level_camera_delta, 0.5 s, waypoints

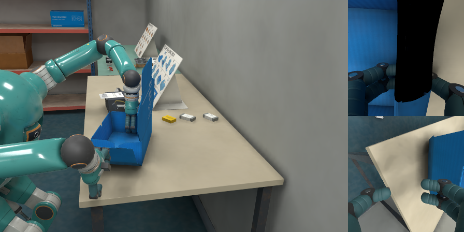R -190 510 772, 4 72 69, 5 -69 72, 44, tips 0 -31 130, 12 29 130, -12 30 130. L -159 584 1235, 0 100 -2, 6 2 100, 5, tips 0 12 127, 12 -10 129, -12 -10 129. Base. Camera 591, 1 38 93, 100 -3 0

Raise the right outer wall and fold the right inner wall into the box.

R502541511492500500500t500500500i500501500m500500500 L499514501502500501496t500498500i500502500m500501500 B500500500
